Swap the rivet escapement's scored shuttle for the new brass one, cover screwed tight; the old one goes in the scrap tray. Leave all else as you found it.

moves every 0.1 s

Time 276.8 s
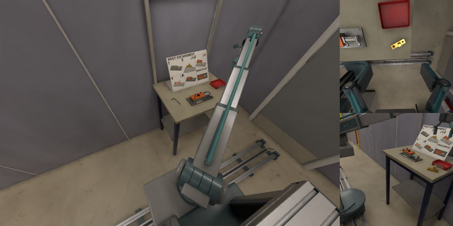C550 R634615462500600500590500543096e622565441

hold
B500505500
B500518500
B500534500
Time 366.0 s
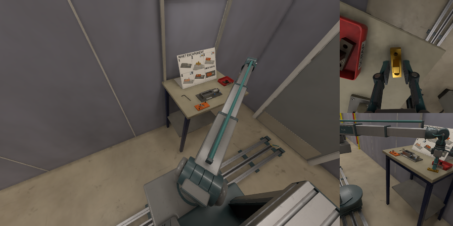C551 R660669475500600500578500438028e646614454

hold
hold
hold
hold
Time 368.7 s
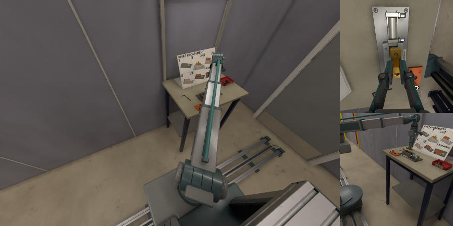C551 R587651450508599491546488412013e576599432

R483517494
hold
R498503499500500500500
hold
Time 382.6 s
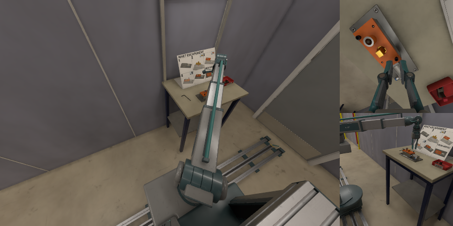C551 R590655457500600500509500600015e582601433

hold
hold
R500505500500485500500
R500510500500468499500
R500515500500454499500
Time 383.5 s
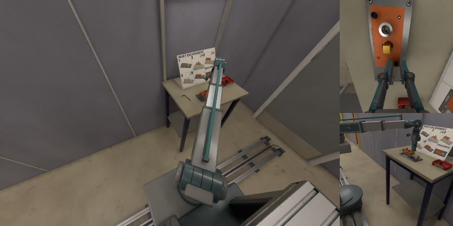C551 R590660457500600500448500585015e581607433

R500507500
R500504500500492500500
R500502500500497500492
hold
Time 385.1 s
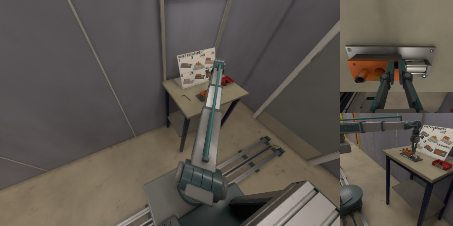C551 R590663457501600500592499539008e581608433

R500500499500581501500
R500500499500581501500
R500499499500581500500
R500499499500581500500
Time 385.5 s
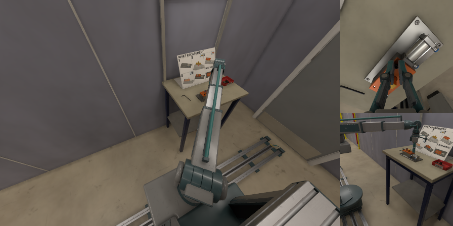C551 R590663457500600500593500463008e581608433

R500499500500581500500
R500499500501581500500
R500499500501581500500
R500499500501581500500
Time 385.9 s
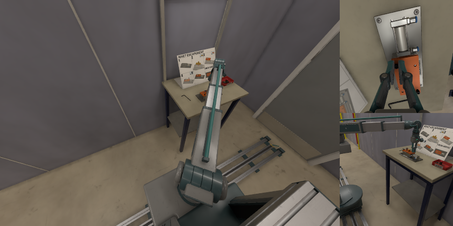C551 R590663457501600500529500404008e581608433

R500499500501581500500
R500499500501581500500
R500499500501581500500
R500499500501581500500
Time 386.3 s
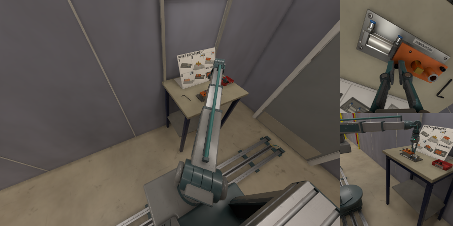C551 R590663457501600500435500424008e581609433

R500499500501578500500
R500499500501558500500
R500499500501531500507
R500499500500491500500
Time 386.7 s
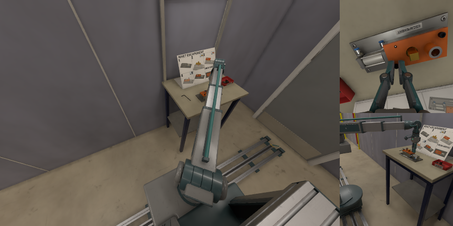C551 R590663457501600500402501482008e581609433

R500499500500457500500
R500499500500434500500
R500499500500423500500
R500500500500420500500
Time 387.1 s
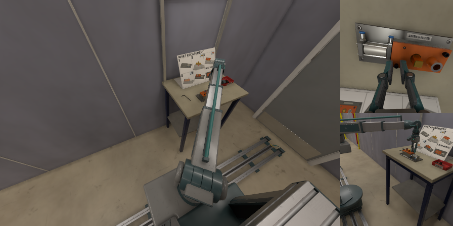C551 R590663457501600500427501432015e581608433

R500500500499419500500
R500500500499419500500
R500500500499418500500
R500500500500418500500
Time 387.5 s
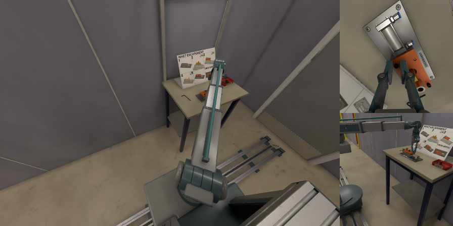C551 R590663457500600500496500400015e582608433

R500500500500418500500
R500500500500418500500
R500500500500418500500
R500500500500419499500
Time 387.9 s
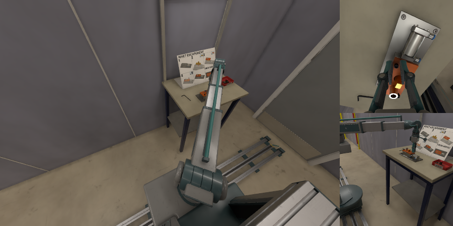C551 R590663457500600500583500444015e582608433

R500500500500419499500
R500500500499418499500
R500500500499418500500
R500500500499418500500
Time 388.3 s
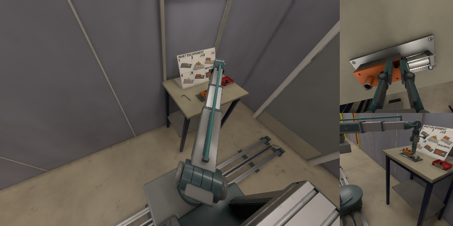C551 R590663457501600500596499529015e581608433

R500500500500418500500
R500500500500418500500
R500500500500419500500
R500500500500419499500
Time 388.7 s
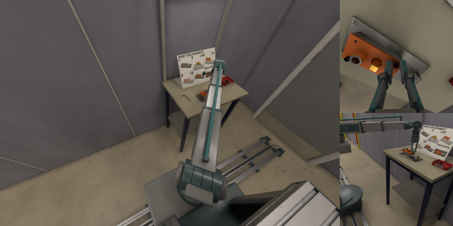C551 R590663457500600500537500593015e582608433

R500500500500419499500
R500500500500418499500
R500500500499422500492
R500500500499444500500
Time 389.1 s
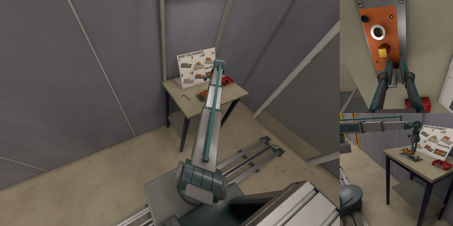C551 R590663457501600500451500587015e581608433

hold
hold
hold
hold
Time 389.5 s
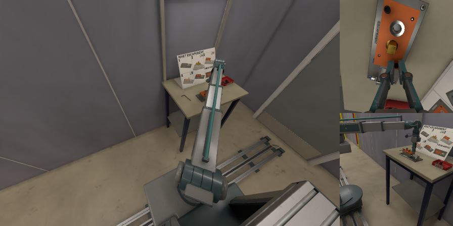C551 R590663457500600500429500571009e581608433

R500500500500500500497
hold
hold
hold
hold
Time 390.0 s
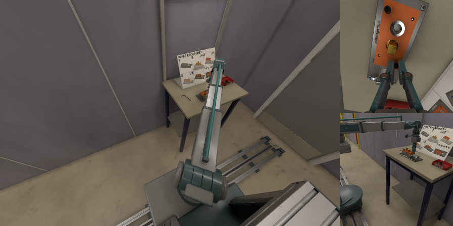C551 R590663457501600500429500571008e581608433

R500500500501525500500
R500500499501550500500
R500500499501570500500
R500500500500577501500
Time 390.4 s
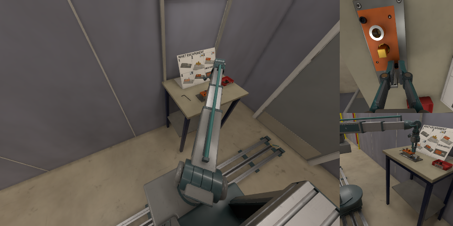C551 R590663457501600501473500596008e581608433

R500500500500580501500
R500500500500581501500
R500500500500581500500
R500500500500581500500
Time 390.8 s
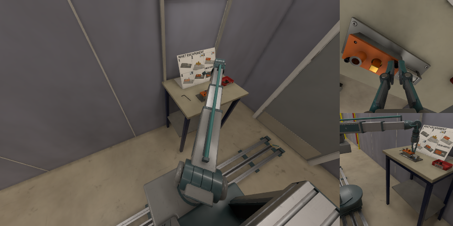C551 R590663457500600500558500582008e582608433

R500500500500581500500
R500500500501581500500
R500500500501581500500
R500500500501581500500
